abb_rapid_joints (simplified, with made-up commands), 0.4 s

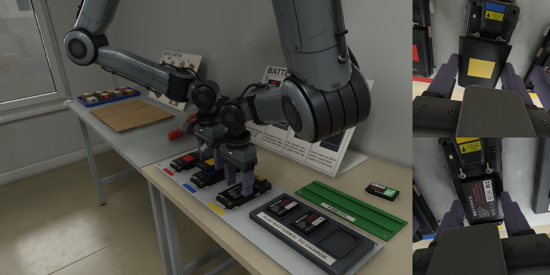R joints 13 10 -77 84 -52 -71 116, 165 41 36, 0 0 -100, 18 -98 0, 58. L joints -35 24 -28 113 -4 -71 50, 148 175 57, 0 0 -100, 18 -98 0, 66. Torso joints 652. Base. Camera -183 -577 489, 36 85 -40, 90 -42 -8
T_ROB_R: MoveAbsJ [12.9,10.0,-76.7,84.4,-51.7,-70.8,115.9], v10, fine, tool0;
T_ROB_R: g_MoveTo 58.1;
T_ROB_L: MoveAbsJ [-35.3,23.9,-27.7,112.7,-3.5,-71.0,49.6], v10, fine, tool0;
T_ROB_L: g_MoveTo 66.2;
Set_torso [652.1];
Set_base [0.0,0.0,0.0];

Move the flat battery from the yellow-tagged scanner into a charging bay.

T_ROB_R: MoveAbsJ [14.1,9.9,-78.8,82.6,-49.1,-68.9,114.6], v30, fine, tool0;
T_ROB_L: g_MoveTo 56.2;
Set_base [0.0,0.1,0.0];
